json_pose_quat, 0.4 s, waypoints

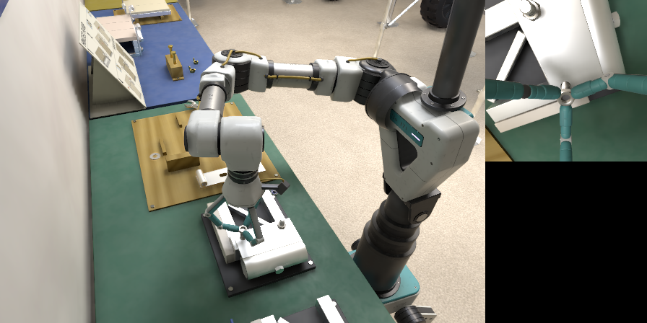R 519 46 64, 0 0 -100, 75 66 0, 14, tips 0 -13 166, 11 7 167, -12 7 166. Base. Camera 658 509 730, -21 -72 -66, -96 28 0
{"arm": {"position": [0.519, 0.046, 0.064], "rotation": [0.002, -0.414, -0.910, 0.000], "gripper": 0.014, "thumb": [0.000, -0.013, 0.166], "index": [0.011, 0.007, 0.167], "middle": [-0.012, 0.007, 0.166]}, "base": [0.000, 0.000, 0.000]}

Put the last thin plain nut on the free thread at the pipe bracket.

{"arm": {"position": [0.519, 0.047, 0.058], "rotation": [0.001, -0.415, -0.910, 0.000], "gripper": 0.001, "thumb": [0.000, -0.008, 0.163], "index": [0.003, 0.002, 0.162], "middle": [-0.004, 0.002, 0.162]}}
